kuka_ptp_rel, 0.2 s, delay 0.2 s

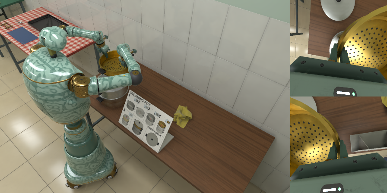R joints 87 33 -83 100 110 -107 -83, 497 -129 370, 20 3 -98, 6 -100 -2, 9. L joints 90 34 -89 102 110 -103 -77, 490 134 367, 20 -2 -98, 5 -100 3, 9. Torso joints 458. Base. Camera -395 -1143 1462, 50 48 -72, 68 -73 -1

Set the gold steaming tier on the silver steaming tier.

R: PTP_REL {A1 -2.11, A2 0.03, A3 -0.93, A4 2.18, A5 -2.89, A6 1.36, A7 1.40}
R: GRIP(0.3)
L: PTP_REL {A1 -2.24, A2 1.91, A3 -0.73, A4 3.34, A5 -3.11, A6 1.53, A7 1.04}
L: GRIP(0.0)
